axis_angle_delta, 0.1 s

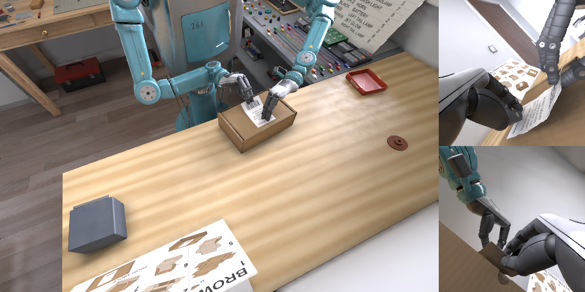R 448 -5 838, 90 2 -44, 44 1 90, 0, tips 15 41 124, 21 53 124, 4 52 125. L 538 2 832, 23 -57 -79, -30 73 -62, 0, tips 14 -41 123, 21 -51 125, 4 -49 124. Base. Camera 867 -354 1369, -48 25 -84, 51 86 -4

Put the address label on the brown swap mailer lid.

right position: 0.0 0.0 -0.3; rotation: -0.10 0.50 -0.86 0.2; gripper: 0.0; thumb: 0.1 1.0 -0.4; index: 0.0 -0.6 -0.2; middle: 0.0 -0.5 -0.3
left position: 0.0 0.0 -0.9; rotation: 0.95 -0.16 0.28 0.1; gripper: 0.0; thumb: 0.0 -0.2 -0.1; index: 0.0 0.3 -0.1; middle: 0.0 0.0 0.0
base: 0.0 0.0 0.0
